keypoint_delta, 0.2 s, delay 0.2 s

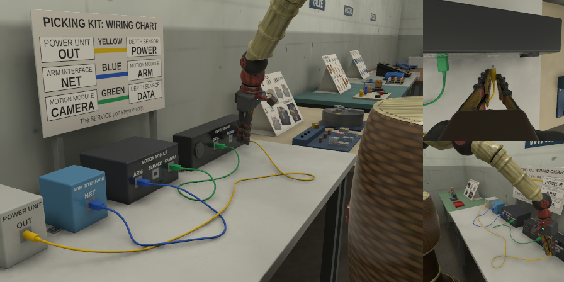R 119 341 1362, -5 95 32, 48 -26 84, 14. Base. Camera 405, 0 25 97, 100 -1 0

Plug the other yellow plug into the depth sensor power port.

R499499499506496511493503488 B500500500
